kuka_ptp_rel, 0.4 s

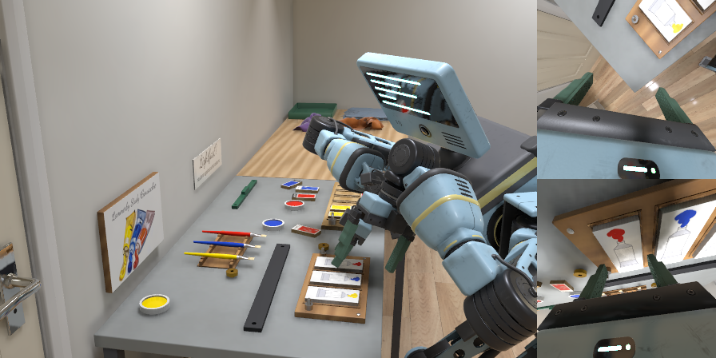R joints 147 11 -96 125 -97 98 132, 423 -33 47, 46 -18 -87, 35 94 -1, 70. L joints 126 54 -49 129 -88 116 -9, 448 258 174, 40 1 -92, -90 -17 -40, 110. Torso joints 243. Base. Camera 762 1204 644, -13 -95 -30, -99 14 -1

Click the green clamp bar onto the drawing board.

R: PTP_REL {A1 3.60, A2 17.81, A3 2.17, A4 5.30, A5 2.58, A6 -1.36, A7 -12.64}
R: GRIP(73.1)
